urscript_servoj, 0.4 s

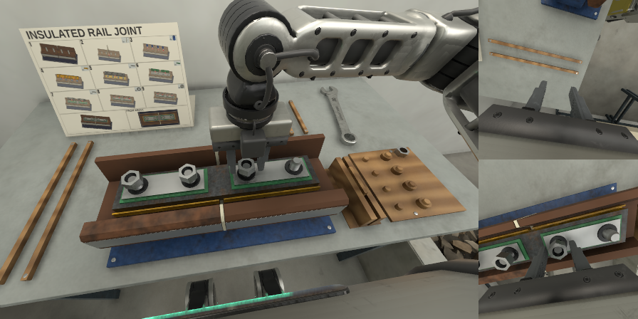R joints 91 27 -82 123 -85 96 97, 312 -53 162, 0 0 -100, -1 -100 0, 42. L joints 116 94 -93 114 -82 112 -68, 302 440 231, -1 0 -100, -100 0 1, 44. Torso joints 379. Base. Head -8 53. Camera 114 -10 444, 60 -8 -79, -14 -99 0
servoj([1.5809, 0.4688, -1.4384, 2.1477, -1.4900, 1.6805, 1.6962]) # right
rq_move(157) # right
servoj([2.0331, 1.6474, -1.6277, 1.9978, -1.4245, 1.9563, -1.1918]) # left
rq_move(153) # left
set_torso([0.379])
set_base([0.000, 0.000, 0.0000])
set_head([-0.1399, 0.9188])

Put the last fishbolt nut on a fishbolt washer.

servoj([1.6089, 0.4736, -1.4081, 2.1416, -1.4468, 1.7032, 1.6909]) # right
set_base([0.000, 0.000, 0.0001])
